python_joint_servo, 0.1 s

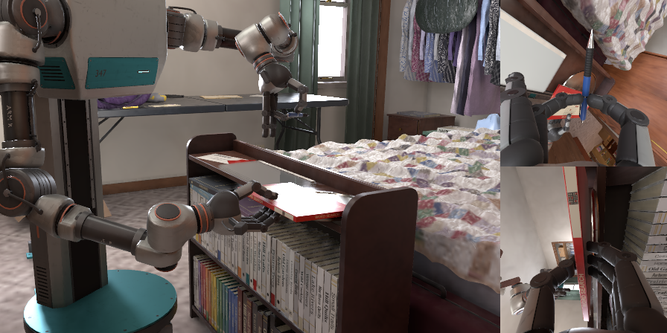R joints 4 12 -19 77 -57 43 -113, 582 -72 326, 56 82 7, 4 6 -100, 7, tips 0 -13 145, 23 11 146, 0 11 147, -23 11 146. L joints 77 52 -77 128 -128 81 76, 524 189 485, 60 -10 -79, 80 5 60, 4, tips 0 13 129, 23 -91 138, 0 -8 131, -23 -90 139. Torso joints 522. Base. Camera 1023 -1002 630, -46 86 -21, 88 47 0
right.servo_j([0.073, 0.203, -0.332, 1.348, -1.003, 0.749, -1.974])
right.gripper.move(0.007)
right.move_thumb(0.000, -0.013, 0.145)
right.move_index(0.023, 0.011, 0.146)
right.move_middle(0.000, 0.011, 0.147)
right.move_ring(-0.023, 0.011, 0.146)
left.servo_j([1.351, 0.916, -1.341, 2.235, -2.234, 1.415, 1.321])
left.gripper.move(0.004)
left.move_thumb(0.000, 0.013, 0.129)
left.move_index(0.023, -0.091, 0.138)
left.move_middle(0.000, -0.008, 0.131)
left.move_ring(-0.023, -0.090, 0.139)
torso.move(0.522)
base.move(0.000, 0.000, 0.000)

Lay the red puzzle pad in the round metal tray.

right.servo_j([0.078, 0.210, -0.344, 1.334, -1.017, 0.736, -1.964])
right.gripper.move(0.000)
right.move_thumb(0.000, 0.007, 0.134)
right.move_index(0.023, 0.001, 0.142)
right.move_middle(0.000, -0.002, 0.141)
right.move_ring(-0.023, 0.000, 0.141)
left.gripper.move(0.000)
left.move_thumb(0.000, 0.010, 0.127)
left.move_index(0.023, -0.092, 0.138)
left.move_middle(0.000, -0.003, 0.128)
left.move_ring(-0.023, -0.091, 0.139)
